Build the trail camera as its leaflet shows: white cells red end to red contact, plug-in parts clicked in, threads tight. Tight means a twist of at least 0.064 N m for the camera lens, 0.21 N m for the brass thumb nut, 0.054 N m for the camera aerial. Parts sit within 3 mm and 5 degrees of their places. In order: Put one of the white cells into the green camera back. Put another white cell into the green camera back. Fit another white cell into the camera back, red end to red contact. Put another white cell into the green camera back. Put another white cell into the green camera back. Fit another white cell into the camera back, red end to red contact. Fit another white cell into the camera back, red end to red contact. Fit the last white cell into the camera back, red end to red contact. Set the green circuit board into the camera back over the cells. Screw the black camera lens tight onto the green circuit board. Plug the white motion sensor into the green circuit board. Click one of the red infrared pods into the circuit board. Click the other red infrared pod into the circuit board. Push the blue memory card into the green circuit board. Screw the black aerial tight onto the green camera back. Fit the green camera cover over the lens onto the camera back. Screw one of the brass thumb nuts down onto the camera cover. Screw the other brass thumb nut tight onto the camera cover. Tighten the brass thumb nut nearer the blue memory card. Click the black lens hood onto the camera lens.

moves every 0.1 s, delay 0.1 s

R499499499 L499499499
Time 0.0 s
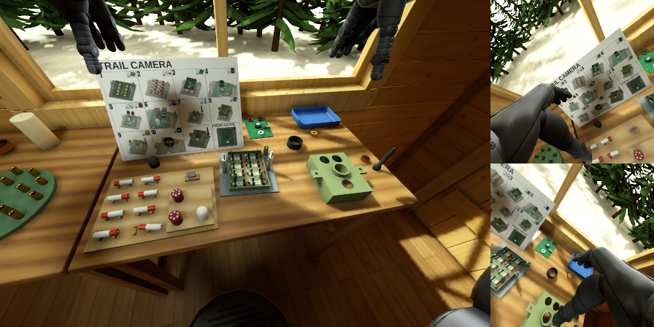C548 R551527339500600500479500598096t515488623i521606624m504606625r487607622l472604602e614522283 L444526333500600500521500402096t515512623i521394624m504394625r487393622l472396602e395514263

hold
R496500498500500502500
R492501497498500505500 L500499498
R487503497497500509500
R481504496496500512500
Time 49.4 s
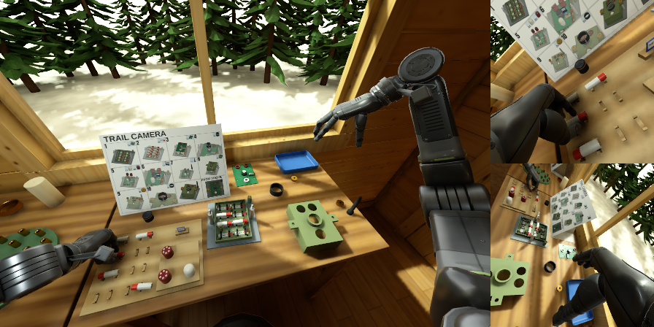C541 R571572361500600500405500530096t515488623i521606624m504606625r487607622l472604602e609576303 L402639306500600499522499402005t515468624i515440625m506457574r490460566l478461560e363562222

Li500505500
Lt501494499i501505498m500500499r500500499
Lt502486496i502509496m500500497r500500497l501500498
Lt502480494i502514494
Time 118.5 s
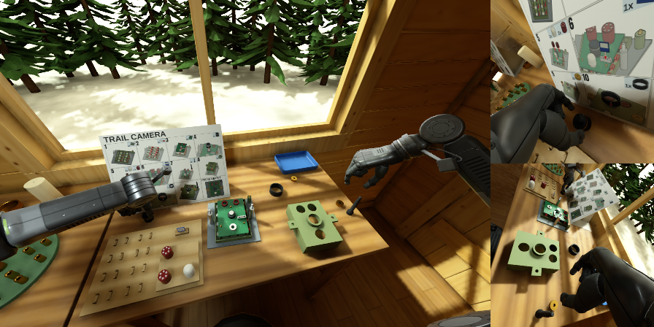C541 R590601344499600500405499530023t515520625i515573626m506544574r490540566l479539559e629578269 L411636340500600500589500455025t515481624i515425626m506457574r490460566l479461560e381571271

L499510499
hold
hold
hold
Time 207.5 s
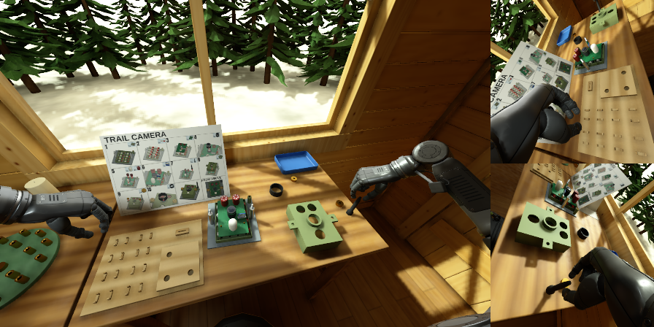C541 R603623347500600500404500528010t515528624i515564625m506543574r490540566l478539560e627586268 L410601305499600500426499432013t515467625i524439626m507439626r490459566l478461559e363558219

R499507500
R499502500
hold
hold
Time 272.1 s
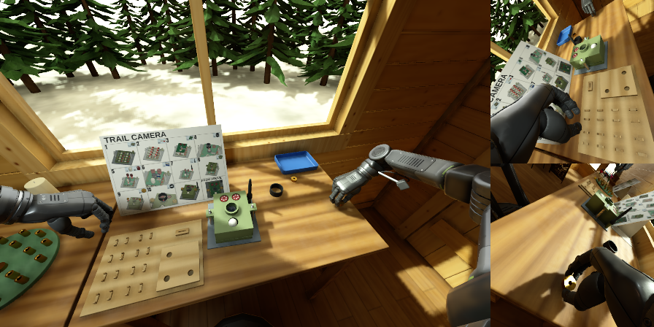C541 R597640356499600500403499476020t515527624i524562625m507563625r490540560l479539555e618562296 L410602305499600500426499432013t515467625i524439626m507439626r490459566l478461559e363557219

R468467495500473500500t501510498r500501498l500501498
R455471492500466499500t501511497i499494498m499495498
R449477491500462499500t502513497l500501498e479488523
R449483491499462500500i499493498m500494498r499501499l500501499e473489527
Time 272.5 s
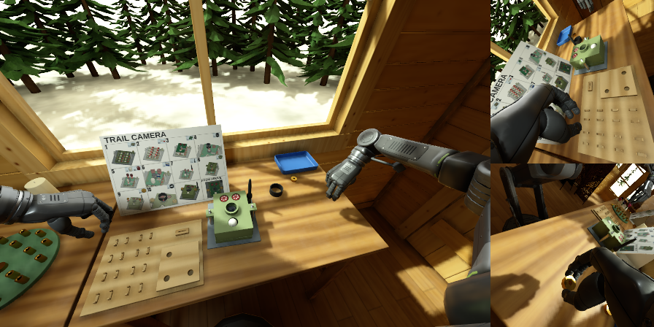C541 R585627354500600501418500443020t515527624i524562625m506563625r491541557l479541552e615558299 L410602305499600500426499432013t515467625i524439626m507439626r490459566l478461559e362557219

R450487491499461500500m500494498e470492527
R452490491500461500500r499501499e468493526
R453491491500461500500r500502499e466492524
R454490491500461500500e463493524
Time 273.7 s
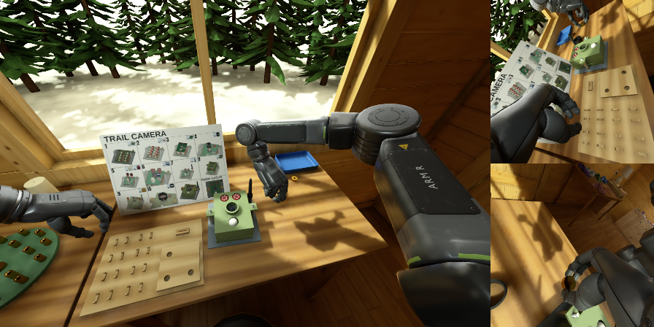C541 R522614343500600500570500428020t515527624i524562625m506563625r490543556l478542551e567546325 L410601305499600500426499432013t515467625i524439626m507439626r490459566l478461559e363557219

R471511494501480500500t501511497i499494498m500495498e467504502
R486516496501488501500t501509497m500496498e482505501
R497512498500494501500
R501504499t501509498i499496499
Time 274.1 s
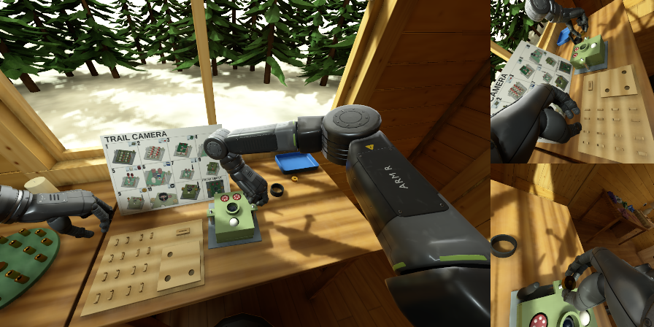C541 R509618340500600500589500454020t515527624i524562625m506563625r490543556l478542551e554548326 L410602305500600500426500432013t515467625i524439626m507439626r490459566l478461559e364557219

hold
hold
hold
hold
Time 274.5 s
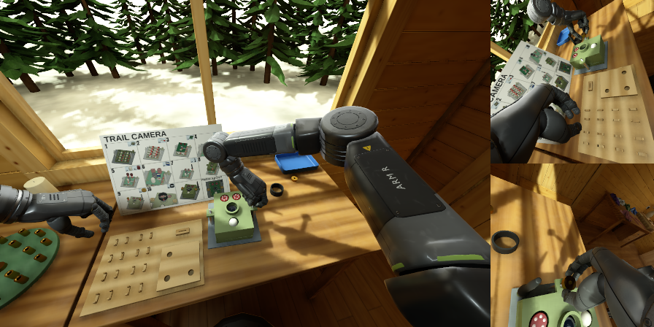C541 R508619340500600500590500456021t515527624i524563625m506563625r490543556l478542551e553548326 L410601305499600500426500432013t515467625i524439626m507439626r490459566l478461559e363557219

hold
R502499499
hold
hold
hold
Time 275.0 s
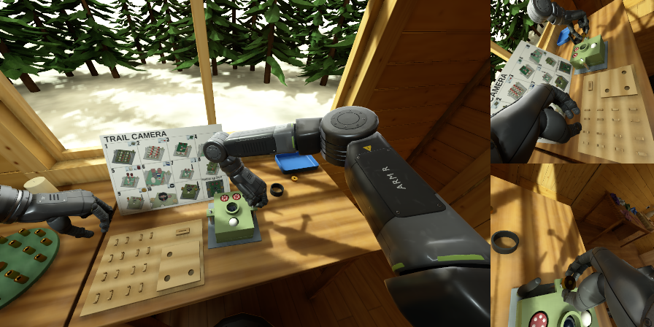C541 R508619340500600500590500456021t515527624i524563625m506563625r490543556l478542551e553548326 L410601305500600500426500432013t515467625i524439626m507439626r490459566l478461559e363557219

hold
R502500499
R503502499
R502503499
R501504499
R501504499
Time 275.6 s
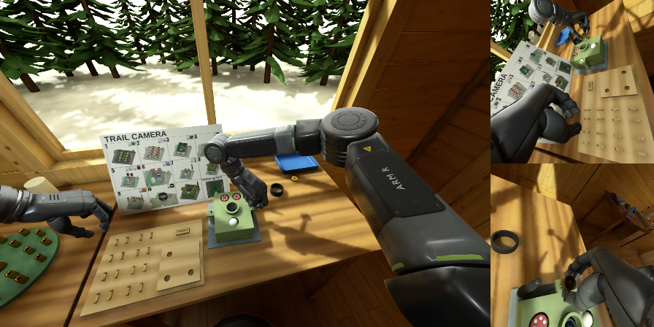C541 R509620340500600500590500456021t515527624i524563625m506563625r490543556l478542551e553549326 L410601305500600500426500432013t515467625i524439626m507439626r490459566l478461559e363557219

R501504499
R501503499
R501503499
R502504500
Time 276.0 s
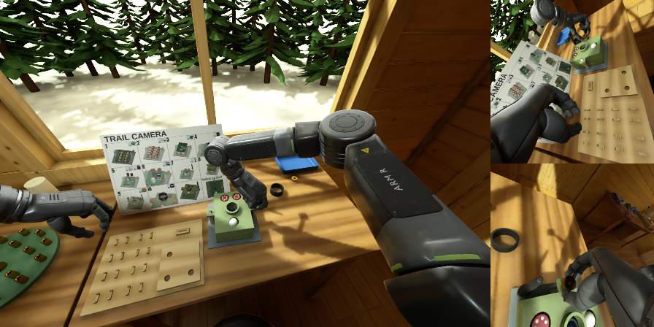C541 R509622340500600500590500456021t515527624i523563625m506563625r490543556l478542551e553550327 L410601305500600500426500432013t515467625i524439626m507439626r490459566l478461559e363557219

R502503500
R501499499t501511498i499494499
Rt502512497i499494498m500495499
hold
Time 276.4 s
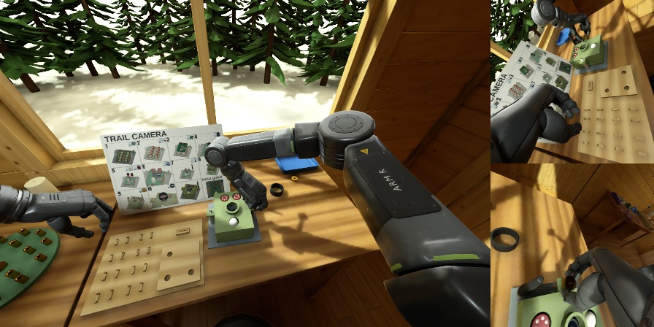C541 R509623340500600500590500456020t515527624i523562626m506563625r490543556l478542551e553551327 L410601305500600500426500432013t515467625i524439626m507439626r490459566l478461559e363557219

hold
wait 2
R502500500500514500500t501510498i499495499
R502500500500530500500t501508498m499496499
R502500499500544500500t501509498e510508501
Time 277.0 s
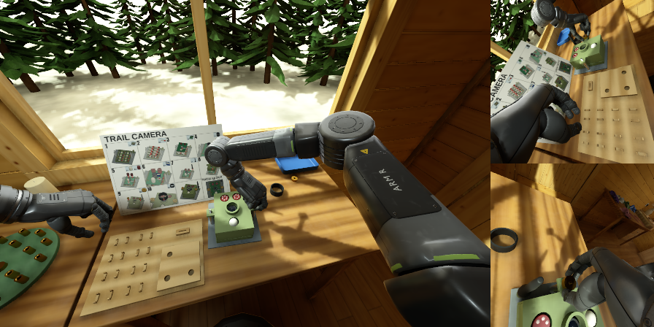C541 R509623340500600500586500449020t515527624i523562625m507563625r490543556l478542551e554551327 L410601305500600500426500432013t515467625i524439626m507439626r490459566l478461559e363557219

R501500499500553500500t502510497m500496498
R501500499500557500500t502512497i499495498m500495498e527507499
R501500499501558500500i499494498
R501500499501558500500e542502494
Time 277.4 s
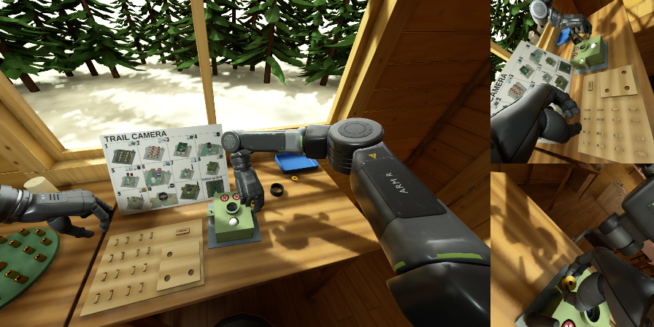C541 R509623340500600500531500405020t514527624i523562625m506563625r490543556l478542551e561555327 L410601305500600500426500432013t515467625i524439626m507439626r490459566l478461559e363557219

R501500499500559501500
R501500499500558501500e549496487
R501500499500557501500
R501500499500558500500e548490480
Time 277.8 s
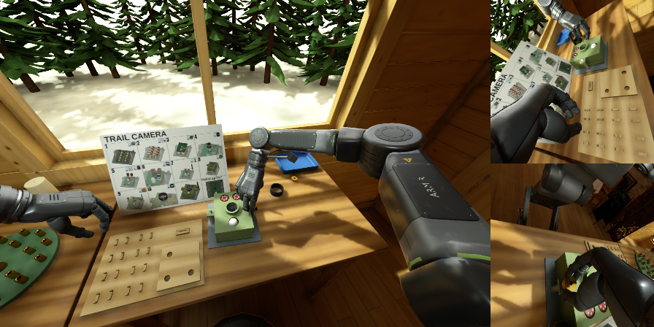C541 R508623340501600500450501414020t514527624i523562625m506563625r490543556l478542551e579555323 L410601305500600500426500432013t515467625i524439626m507439626r490459566l478461559e363557219

R501500499500557500500
R501499499500550501500e529481483
R501499499501543501500
R500500499501538501500
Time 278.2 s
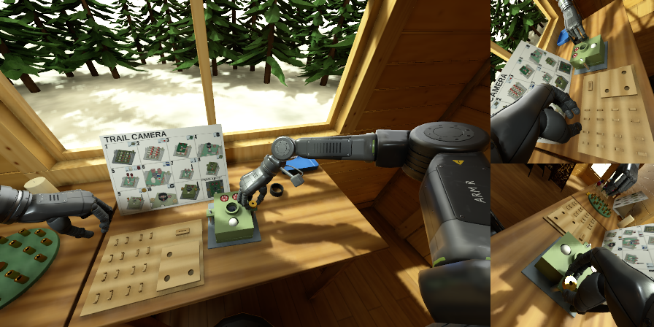C541 R508623340501600499403501476020t514527624i523562625m506563625r490543556l478542551e595550316 L410602305500600500426500432013t515467625i524439626m507439626r490459566l478461559e363557219

R500500499500531501500e498468494
R500499499500524500500
R501500499500520500500e485467498
R501500499500519500500t504512497e489476498
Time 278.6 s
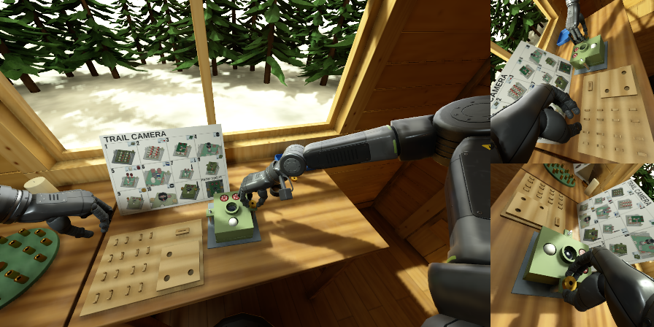C541 R508623340500600500403500522020t514527624i523562625m506563625r490543556l478542551e595537313 L410601305499600500426500432013t515467625i524439626m507439626r490459566l478461559e363557219

R501500498500518500500e500497499
R500500498500520500500e510520501
R500500498499529500500e518541502
R501500499500538500500e515551505
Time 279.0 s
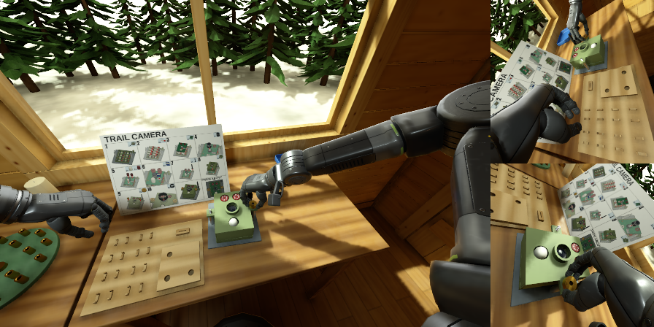C541 R508623340500600500412500548020t514527624i523561625m506563625r490543556l478542551e595534312 L410602305500600500426500432013t515467625i524439626m507439626r490459566l478461559e363557219

R501500500500546500500e500543509
R501500500500552500500
R501500500500556500500e462512521
R501500500500558499500
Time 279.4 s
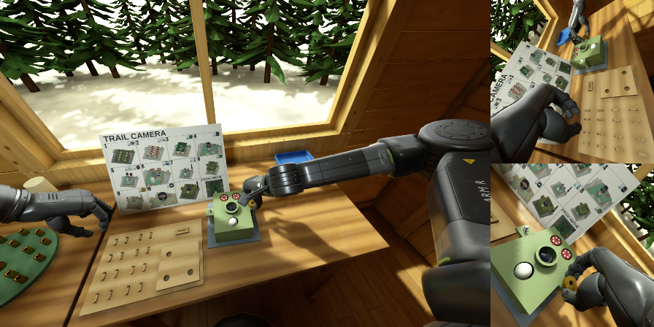C541 R508623340500600499458500591020t515527624i523562625m506563625r490543556l478542551e594550316 L410601305499600500426500432013t515467625i524439626m507439626r490459566l478461559e363557219

R501500500500558499500e446505521
R501500500500559499500e444504517
R501499499500558499500e449500512
R501500499499559499500e449487507
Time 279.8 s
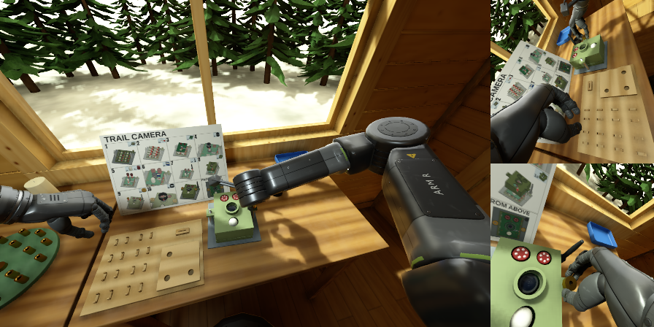C541 R508623341499600500540500592020t515527624i523562625m506563625r490543556l478542551e574553325 L410602305499600500426499432013t515467625i524439626m507439626r490459566l478461559e363557219

R502500499499553499500e455477502
R501499499499539499500e469479499 Le500500500
R501499499499526500500e481489499
R501499499499521500500e487494499
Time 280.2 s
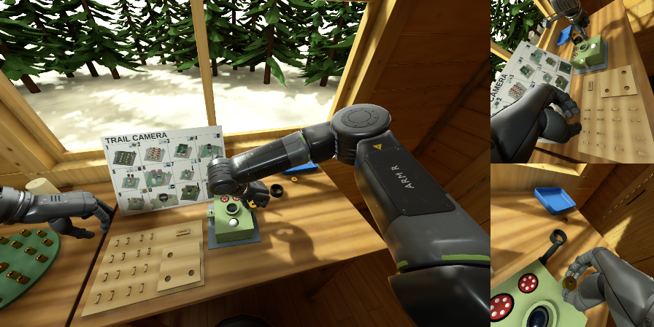C541 R509624341500600501591500542020t515527624i523562625m506563625r490543556l478542551e557546326 L410602306500600500426500432013t515467625i524439626m507439626r490459566l478461559e363557219

R501499499499521500500
R501500498499520500500
R501500499500515500500e478469492
R501499500500507500500
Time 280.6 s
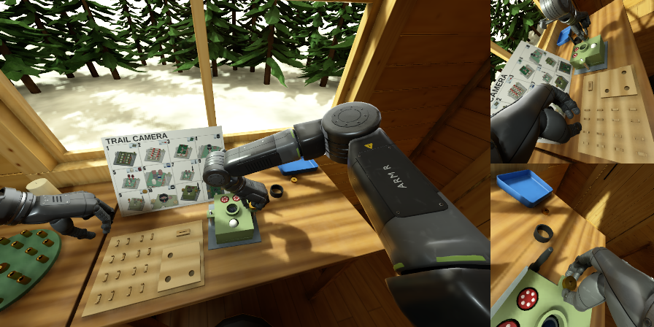C540 R509625341500600500599500513020t516527624i523562625m506563625r490543556l478542551e553547326 L410603306499600500426500432013t515467625i524439626m507439626r490459566l478461559e363558220

Rt501511497
hold
Rt501510498
Rt501505499i500498499m500497499
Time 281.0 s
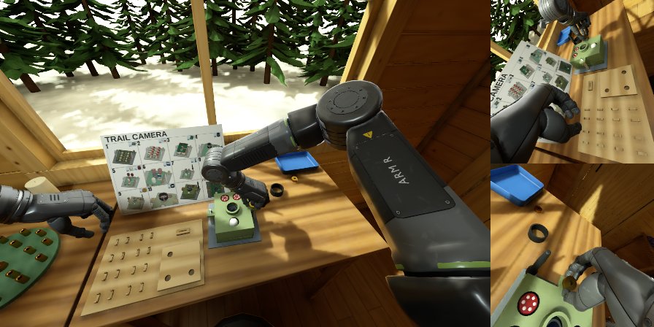C541 R509623341500600500600500507020t515528624i523562625m506563625r490543556l478542551e548537324 L410602305500600500426500432013t515467625i524439626m507439626r490459566l478461559e364557219

Rt501500500i500501500m500501500
R501500499500491500500t500499500e498494498
R501500499500477500500t500499500i500502500m500502500e507498500
R500499499500463500500t500498500i500502500m500502500
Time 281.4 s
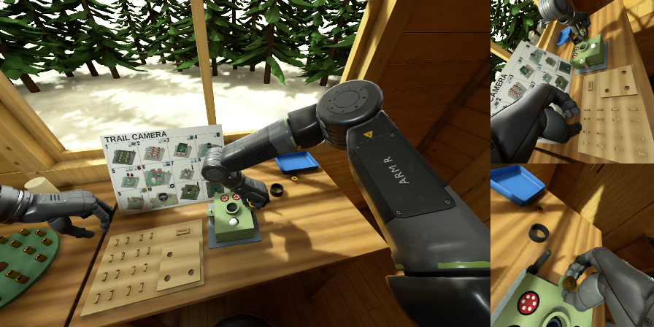C541 R509623340500600500599500511022t515526624i523563625m506564625r490543556l478542551e548536324 L410602305500600500426500432013t515467625i524439626m507439626r490459566l478461559e363557219

R500499499500452501500t500497500i500503500m500504500
R501499498500445500500t500496500i500506500m500506500r500500503l500499503
R501498498500443500500t500498500i500506500r500499504e540499498
R501498499500442500500r500496505l501497504
